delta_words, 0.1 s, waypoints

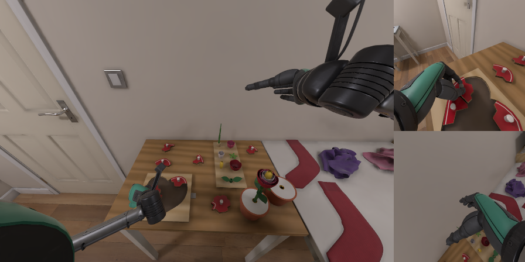R 187 124 369, -49 39 78, 86 6 51, 96, tips 15 -12 123, 21 106 124, 4 106 125, -13 107 122, -28 104 102. L -207 529 286, 8 86 51, 98 3 -19, 1, tips 15 -36 125, 15 -61 126, 6 -44 67, -10 -41 59, -21 -40 54. Camera 580, -1 61 79, 100 2 0

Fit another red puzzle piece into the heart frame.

R up 1 tipaway 0 L right 1 down 1 tipaway 0 close 1t501493498i501507498m500500500r500501501l500500500
